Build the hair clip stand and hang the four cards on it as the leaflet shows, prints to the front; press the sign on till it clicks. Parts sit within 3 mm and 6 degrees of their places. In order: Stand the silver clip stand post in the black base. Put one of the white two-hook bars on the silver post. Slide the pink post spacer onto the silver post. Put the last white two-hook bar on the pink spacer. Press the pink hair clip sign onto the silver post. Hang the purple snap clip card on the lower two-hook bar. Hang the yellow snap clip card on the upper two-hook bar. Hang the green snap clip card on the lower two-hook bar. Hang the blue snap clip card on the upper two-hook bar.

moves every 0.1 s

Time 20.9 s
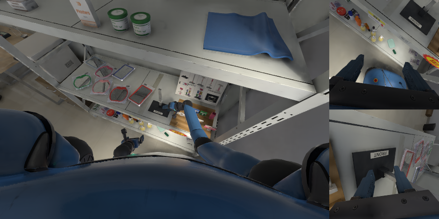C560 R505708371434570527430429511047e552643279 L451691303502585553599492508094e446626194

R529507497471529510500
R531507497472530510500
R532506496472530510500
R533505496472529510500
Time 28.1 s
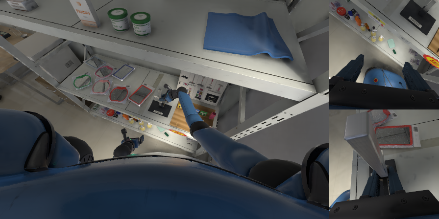C560 R493695388434571526537500593024e546632297 L451691303502585553599492508094e446626194

R501522500
R501513500
R500505500
hold
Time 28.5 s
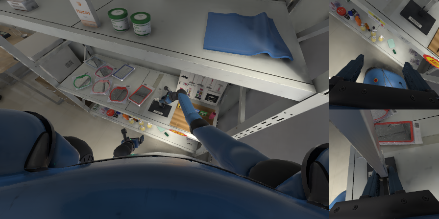C560 R493700389434570526537500593024e546630300 L451691303502585553599492508094e446626194

hold
hold
R500502500500500500517
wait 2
R500502499
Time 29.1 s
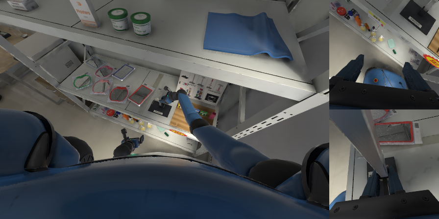C560 R493700389434570527537500593024e546630300 L451691303502585553599492508094e446626194

hold
hold
hold
hold
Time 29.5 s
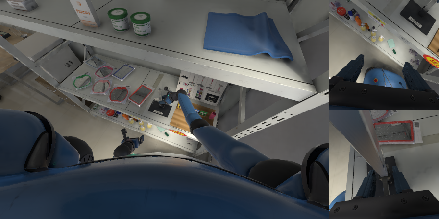C560 R493700388434570526537500593041e546630299 L451691303502585553599492508094e446626194

R501498500
R508491497
R517485494501499499514
R530485491506496495500
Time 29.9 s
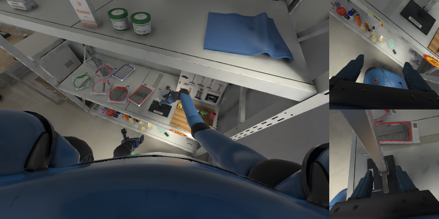C560 R499696387435571527536497593055e548633295 L451691303502585553599492508094e446626194

R541490490512493490500
R551500488518489484500
R558508487522485479500
R560510485522483476500
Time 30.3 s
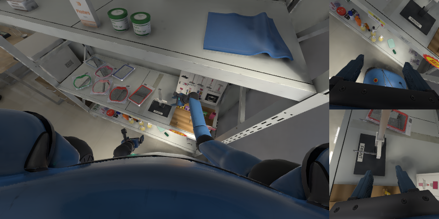C560 R522696381449578537513464592055e554642281 L451691303502585553599492508094e446626194

R560507483521483475500
R561504482519484473500
R560503482517484472500
R561502483514484472500
